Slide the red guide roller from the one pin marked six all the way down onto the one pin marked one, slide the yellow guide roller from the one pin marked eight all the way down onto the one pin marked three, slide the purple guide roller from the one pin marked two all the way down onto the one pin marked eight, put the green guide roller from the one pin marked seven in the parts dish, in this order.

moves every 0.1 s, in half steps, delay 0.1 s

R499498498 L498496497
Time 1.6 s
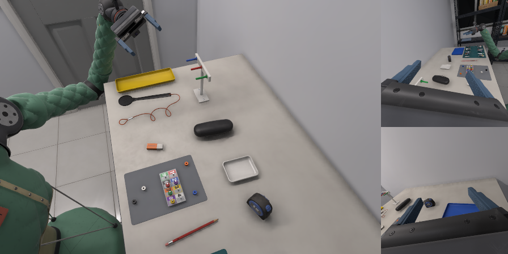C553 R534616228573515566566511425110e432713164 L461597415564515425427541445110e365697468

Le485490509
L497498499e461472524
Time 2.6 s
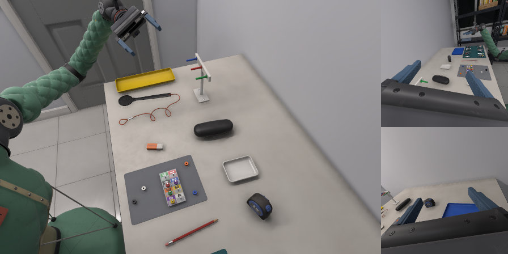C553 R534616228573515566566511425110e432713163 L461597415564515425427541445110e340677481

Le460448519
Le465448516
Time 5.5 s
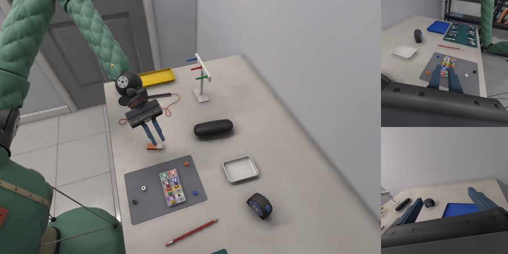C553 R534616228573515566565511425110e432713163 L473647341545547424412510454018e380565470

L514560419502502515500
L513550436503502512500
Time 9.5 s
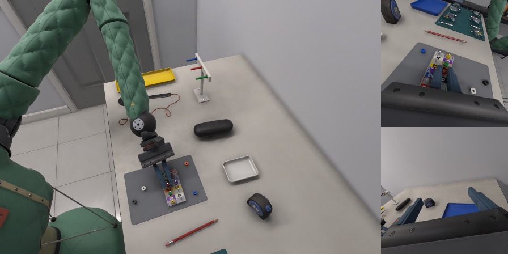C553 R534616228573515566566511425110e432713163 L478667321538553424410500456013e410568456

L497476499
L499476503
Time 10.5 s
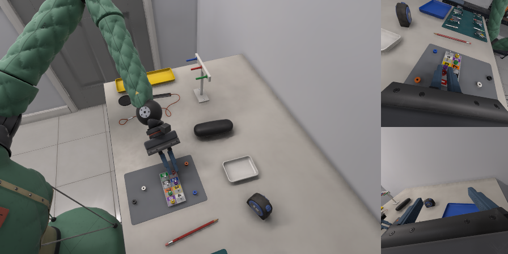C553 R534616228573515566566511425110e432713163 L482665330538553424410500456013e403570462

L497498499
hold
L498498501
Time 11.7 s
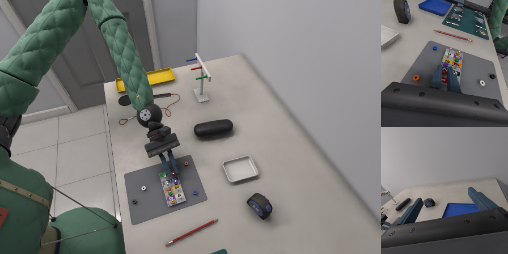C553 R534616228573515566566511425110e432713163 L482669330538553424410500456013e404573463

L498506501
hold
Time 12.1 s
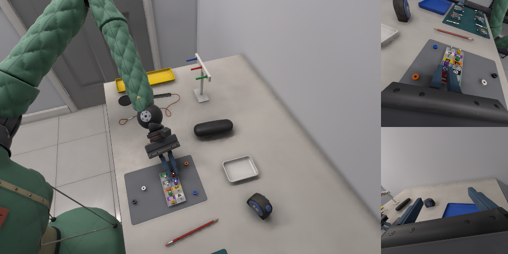C553 R534616228573515566566511425110e432713163 L482670330538553424410500456013e405574463

L497498499500500500506
hold
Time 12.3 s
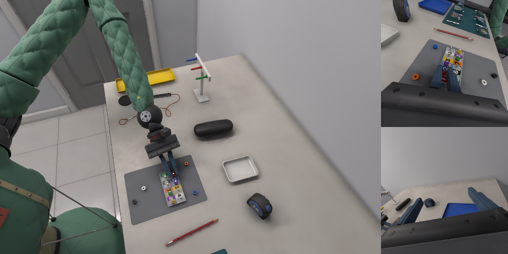C553 R534616228573515566566511425110e432713163 L482670330538553424410500456023e405574463

L498498501
hold
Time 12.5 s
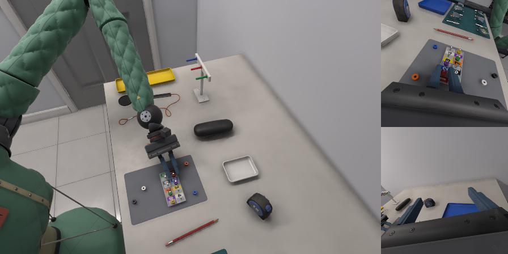C553 R534616228573515566566511425110e432713163 L482670330538553424410500456019e405574463

L498492501
L498484501
L497476499
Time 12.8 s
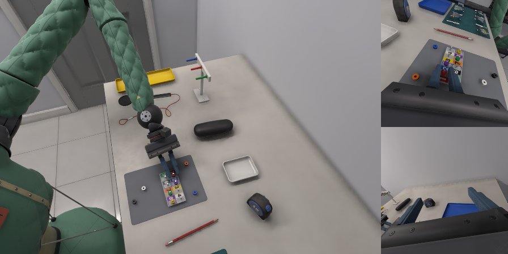C553 R534616228573515566566511425110e432713163 L482669330538553424410500456019e404573463

L498472497
L498476480
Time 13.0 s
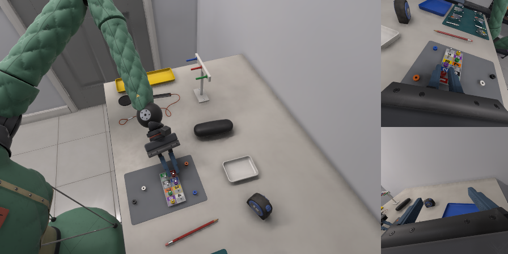C553 R534616228573515566566511425110e432713163 L482667330538553424410500456019e403571462

L498484462
L499490444
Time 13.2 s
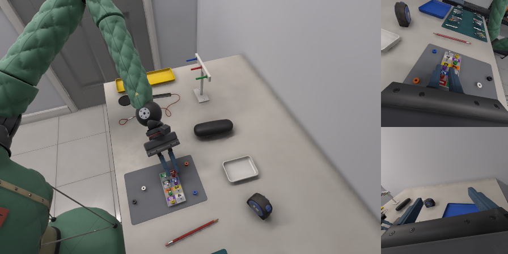C553 R533616228573515566566511425110e432713163 L482665326537553424410500456019e406568459

R499498498 L500494434
L499498433
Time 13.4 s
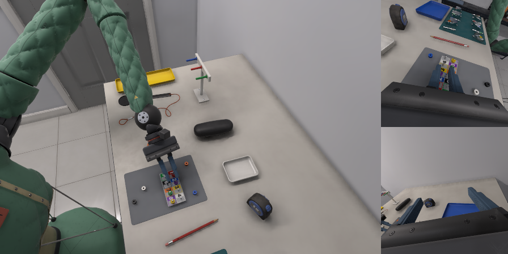C553 R534616228573515566566511425110e432713163 L482664320537553424410500456019e412565453

L498500438
R497496502 L497504453
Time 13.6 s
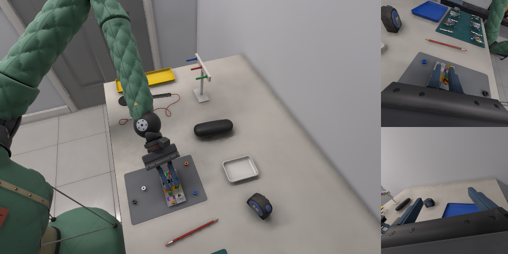C553 R534616228573515566566511425110e432713163 L482665313537553424410500456019e418563447

L497506469
L499504487
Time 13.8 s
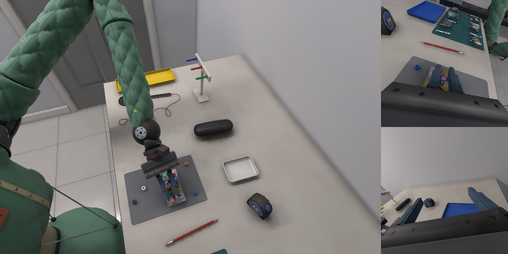C553 R534616228573515566566511425110e432713163 L482666307538553424410500456019e422563444

hold
L497498502
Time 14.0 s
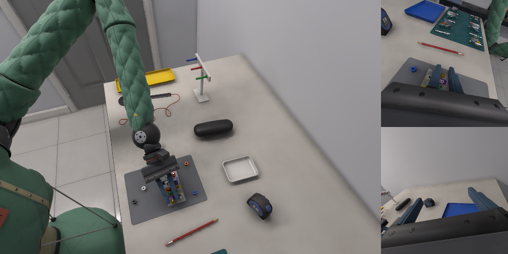C553 R534616228573515566566511425110e432713163 L483666307538553424410500456019e422563443

hold
hold
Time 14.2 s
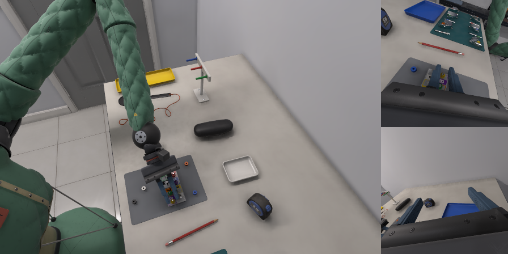C553 R534616228573515566565511425110e432713163 L482666307538553424410500456019e422563443

L498504501
L497510502
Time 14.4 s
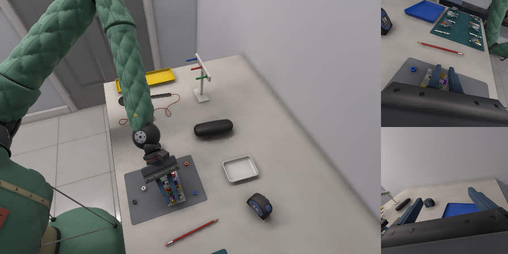C553 R534616228573515566565511425110e432713163 L482666307538553424410500456019e423563443

L497512502
L499512503
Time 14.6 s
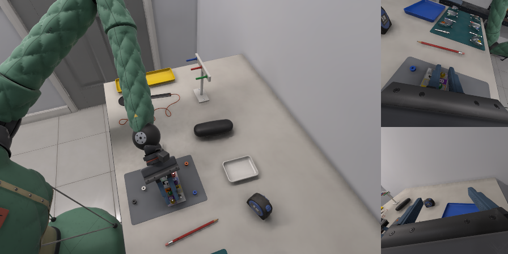C553 R534616228573515566566511425110e432713163 L482668307537553424410500456019e423565444

L498510501
L497506502
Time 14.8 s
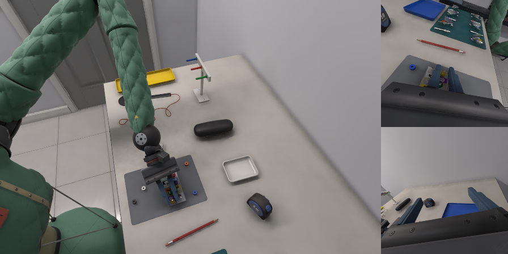C553 R534616228573515566566511425110e432713163 L482669307538553424410500456019e424566444

L497502502
hold
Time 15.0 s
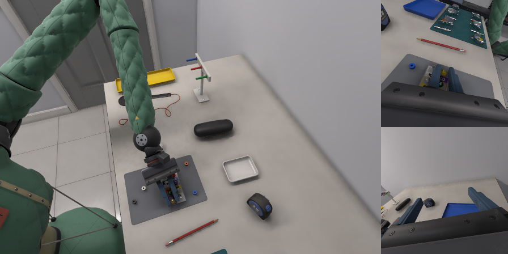C553 R534616228573515566566511425110e432713163 L482670307538553424410500456019e424566444

L498498501500500500481
hold
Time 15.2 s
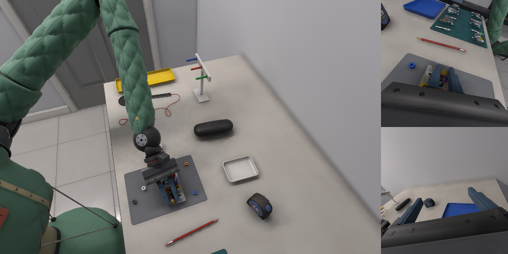C553 R534616228573515566566511425110e432713163 L482670307538553424410500456019e424566444

hold
L498496501
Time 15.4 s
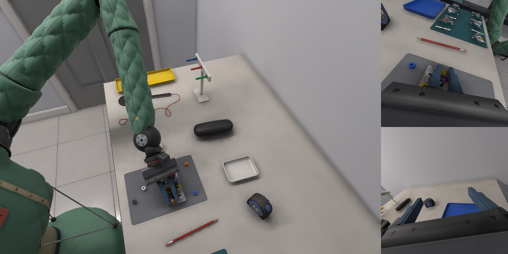C553 R534616228573515566566511425110e432713163 L482670307537553424410500456013e424566444

hold
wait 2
L498492501
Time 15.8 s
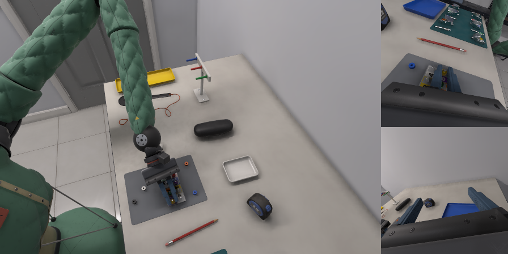C553 R534616228573515566566511425110e432713163 L482670307537553424410500456013e424566444

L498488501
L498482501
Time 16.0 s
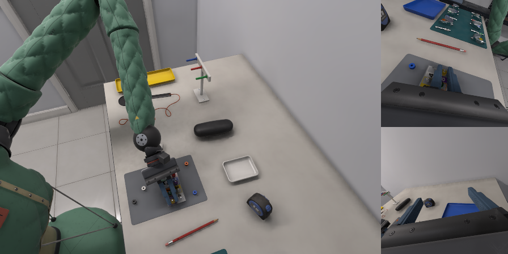C553 R534616228573515566566511425110e432713163 L482669307537553424410500456013e424565444

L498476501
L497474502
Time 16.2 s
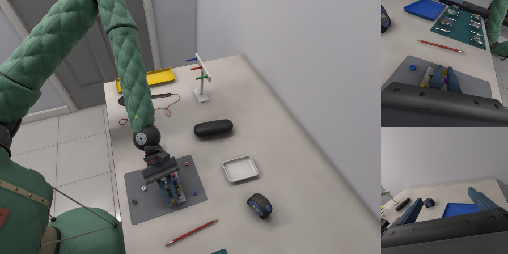C553 R534616228573515566566511425110e432713163 L482666307538553424410500456013e423563443

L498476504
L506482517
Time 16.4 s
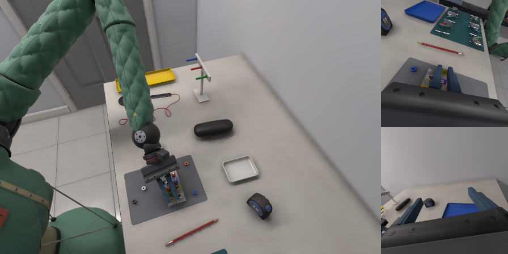C553 R534616228573515566566511425110e432713163 L482664307538553424410500456013e421562443

L515488536
L518496545
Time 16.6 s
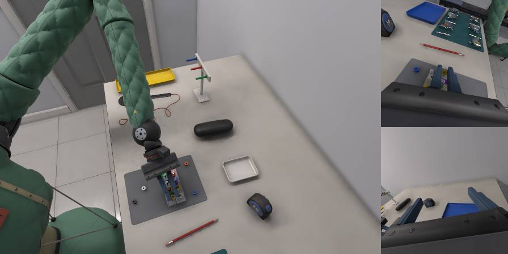C553 R534616228573515566566511425110e432713163 L484663311537553424410500456013e418562447

L518504541
L510508524
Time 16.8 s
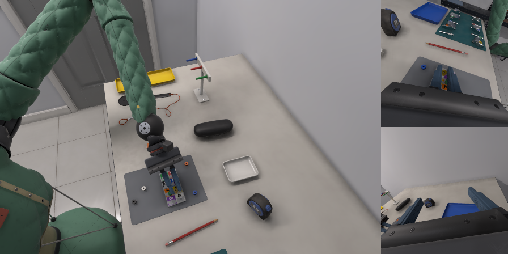C553 R534616228573515566566511425110e432713163 L487664316537553424410500456013e416565450

L501506506
L497502499
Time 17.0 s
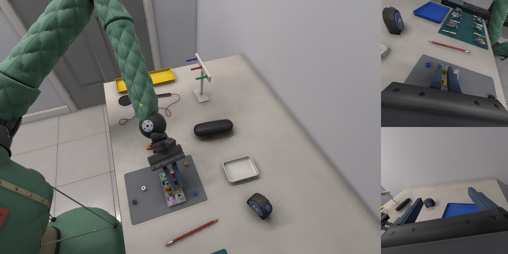C553 R534616228573515566566511425110e432713163 L487665316537553424410500456013e416566451

hold
hold
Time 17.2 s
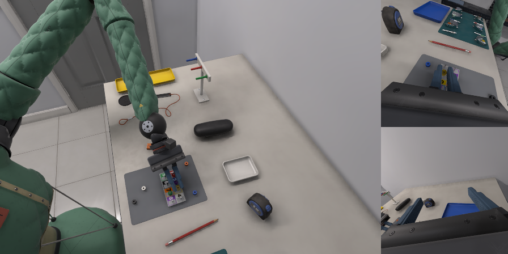C553 R534616228573515566566511425110e432713163 L487665316538553424410500456013e416566451

hold
L498498501
L499500503
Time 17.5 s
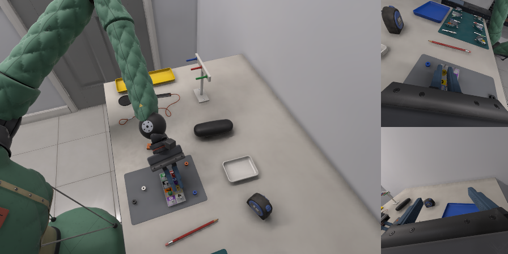C553 R534616228573515566566511425110e432713163 L487665316537553424410500456013e416566451

L499504503
L497506502
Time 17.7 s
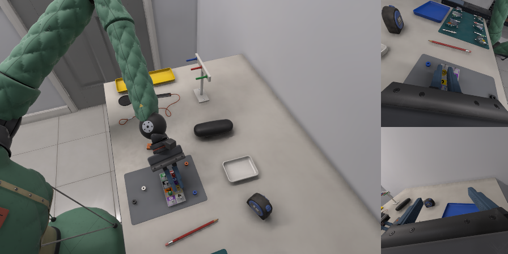C553 R534616228573515566566511425110e432713163 L487666316537553424410500456013e416567451

L498506501
L498506501
